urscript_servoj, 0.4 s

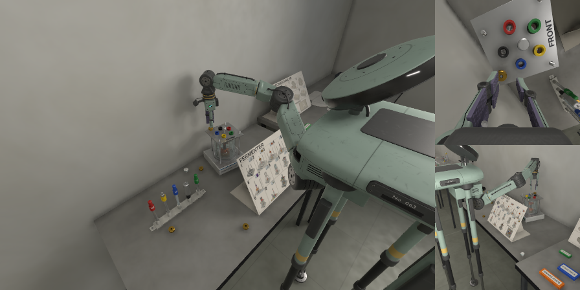R joints 41 118 -88 73 116 -99 157, 797 -1 270, 0 0 -100, -85 53 0, 35. Torso joints 616. Base. Camera 31 601 862, 61 -51 -61, -67 -74 -4
servoj([0.7085, 2.0542, -1.5367, 1.2812, 2.0298, -1.7307, 2.7461])
rq_move(181)
set_torso([0.616])
set_base([0.000, 0.000, 0.0000])

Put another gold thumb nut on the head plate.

servoj([0.7730, 2.0546, -1.4015, 1.4558, 2.0424, -1.7724, 2.6635])
rq_move(166)
set_torso([0.614])
set_base([0.000, 0.000, 0.0002])
